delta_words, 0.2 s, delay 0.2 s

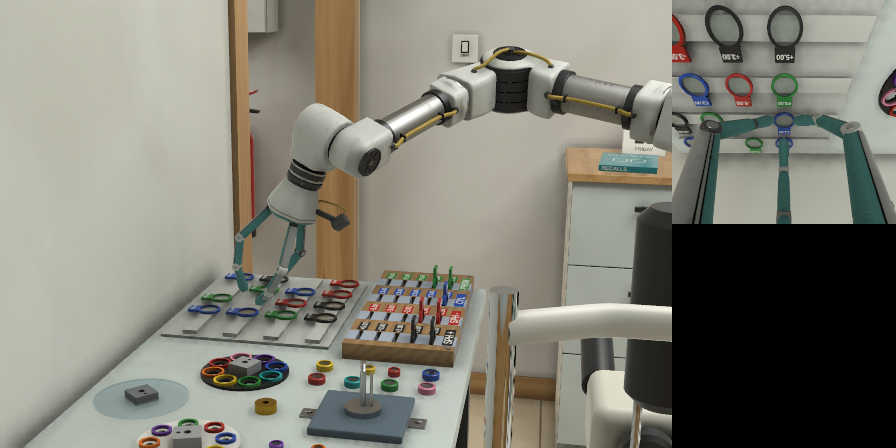R -130 489 1519, -38 92 8, -63 -19 -75, 33, tips 0 -24 199, 20 12 200, -20 11 199. Base. Camera 542, 0 24 97, 100 0 0

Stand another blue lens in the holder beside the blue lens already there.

R left 45 down 3 away 10 tipaway 1 tipleft 3t500500500i500500500m500500500 B500500500
